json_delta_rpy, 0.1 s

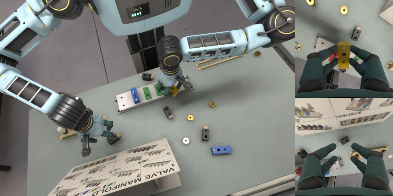R 374 -299 170, 0 0 -100, -18 -98 0, 35, tips 18 -25 131, 19 25 131, -19 25 131, -19 -25 131. L 271 4 141, 0 0 -100, 42 -91 0, 23, tips 19 19 130, 19 -20 130, -19 -20 130, -19 19 130. Base. Camera 594 -106 763, -45 1 -89, 29 95 -14

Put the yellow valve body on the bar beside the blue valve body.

{"right": {"position": {"x": 0.0, "y": -0.5, "z": -0.1}}, "left": {"position": {"x": -13.2, "y": -19.7, "z": -1.3}, "rotation": {"roll": 0.0, "pitch": 0.0, "yaw": -4.9}, "grip": 0.07}}
